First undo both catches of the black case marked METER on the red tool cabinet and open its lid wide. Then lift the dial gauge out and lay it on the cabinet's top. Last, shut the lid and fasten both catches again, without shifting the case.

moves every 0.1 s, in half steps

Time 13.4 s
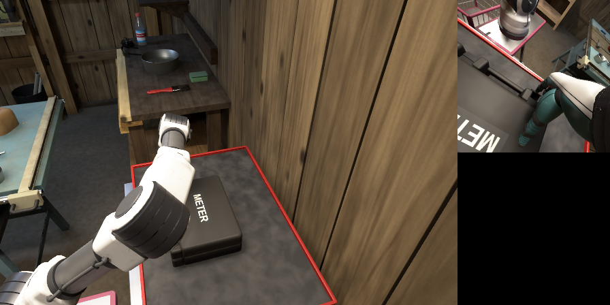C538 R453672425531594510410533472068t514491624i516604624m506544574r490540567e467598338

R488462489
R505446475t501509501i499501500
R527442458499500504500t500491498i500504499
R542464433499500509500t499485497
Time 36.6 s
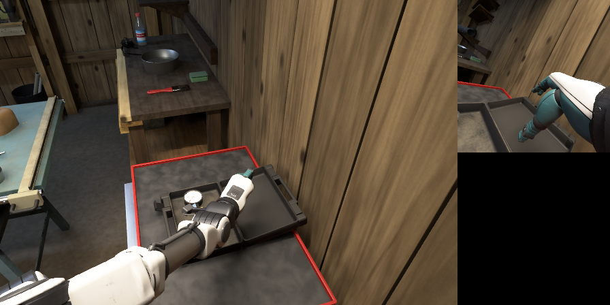C538 R506657413516580558546442567091t515494625i524599626m506601625r490540566e444591289

R452502527485526519500t500499500i500502499m500499500r500500501e403380640
R448502528484526522500t500503501i500503499m500498500r500500499e392396648
R446502529486526521500t500501500m500499500r500500499e392420640
R446502529486526521500t500501500m500499500e398444625
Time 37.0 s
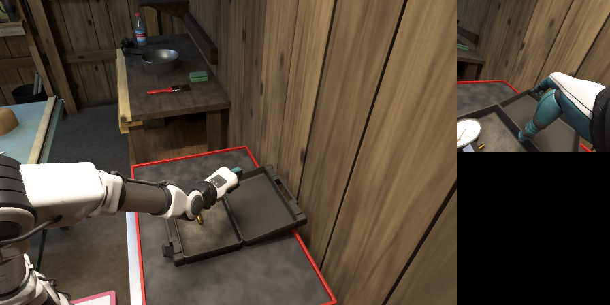C538 R495659419513588546567458562090t516495625i524599626m506600625r490540565e422569319

R450502528484526522500t500505501i500502500m500497500r500500499e411464598
R450502528483524520500t499500500i500500499m500499500r500500501
R452502527485524519500m500499500r500500501
R462502520488520514500i500502499m500499500
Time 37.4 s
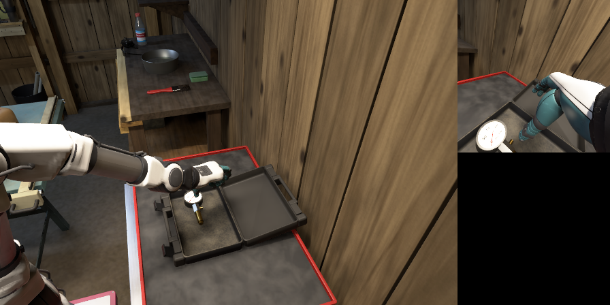C538 R485660425506594534582476552088t515495625i524599626m506598625r490540566e406564336

R474498512492512509500t500504500i500500501m500497500r500500499
R483496505495506506500t500500499i500499500m500501500r500499500
R486498502495506506500t500501500i500496500m500499500r500500499
R487498504495506506500t500505501i500494500m500497500r500501498
